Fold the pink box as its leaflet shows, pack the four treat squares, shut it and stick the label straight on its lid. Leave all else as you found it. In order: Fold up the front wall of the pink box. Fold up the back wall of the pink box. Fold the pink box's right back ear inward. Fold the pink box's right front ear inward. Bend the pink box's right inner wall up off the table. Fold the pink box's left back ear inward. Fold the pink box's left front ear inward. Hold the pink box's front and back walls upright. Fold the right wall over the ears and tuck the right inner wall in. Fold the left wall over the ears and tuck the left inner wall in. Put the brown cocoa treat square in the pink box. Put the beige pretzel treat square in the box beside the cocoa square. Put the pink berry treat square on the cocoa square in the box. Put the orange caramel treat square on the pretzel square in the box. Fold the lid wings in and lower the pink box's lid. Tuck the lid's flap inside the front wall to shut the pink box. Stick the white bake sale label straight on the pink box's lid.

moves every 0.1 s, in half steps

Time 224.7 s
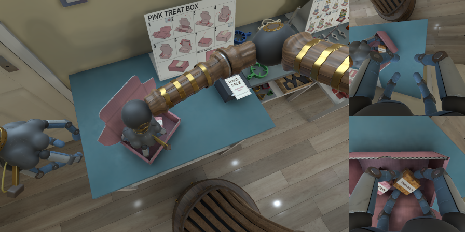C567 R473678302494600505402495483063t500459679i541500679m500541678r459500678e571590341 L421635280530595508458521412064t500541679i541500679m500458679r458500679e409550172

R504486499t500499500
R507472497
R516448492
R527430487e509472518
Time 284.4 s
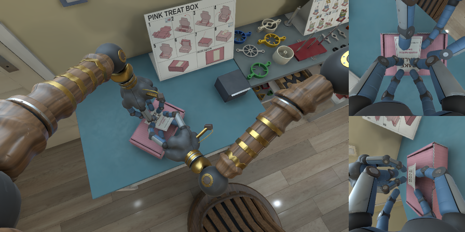C567 R493659309448542575478578441069t500456679i545500679m500544679r456500679e602577311 L481663323533593482525473407030t500524679i524500679m500475679r475500679e447548244

R502498499
Ri500501500
hold
L504498499500498500500
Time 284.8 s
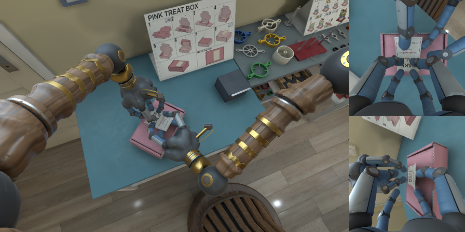C567 R493659309448542575478578441069t500456679i545501679m500544679r456500679e602577311 L481663324533593482525473407030t500524679i524500679m500475679r475500679e447548244

L508498499501490502500
L516500498502480506500
Ri501499500 L525506497504474509500
R502498499 L528512494504474511500
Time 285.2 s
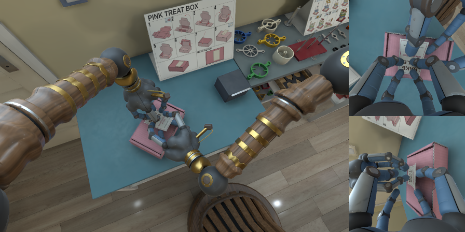C567 R493659309448542575478578441069t500456679i545500679m500544679r456500679e602577311 L485664323531595489540476411030t500524679i524500679m500475679r475500679e446546242

L525516492504484509500e501492502
R502498499 L517518493502492506500e504500505
L509520495e505512509
R500498500i499500500 L503516497
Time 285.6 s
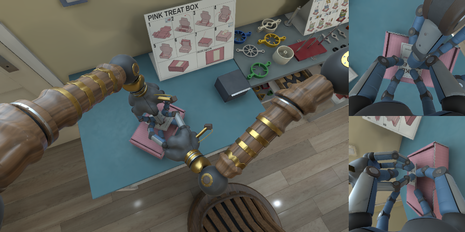C567 R493660310448542575478578441069t500456679i546500679m500544679r456500679e601577311 L487668323527596492546480414027t500524679i524500679m502478677r477502677e446544242

L505516496
Lm497496502
Lm496495503r496497503
Lr495496503
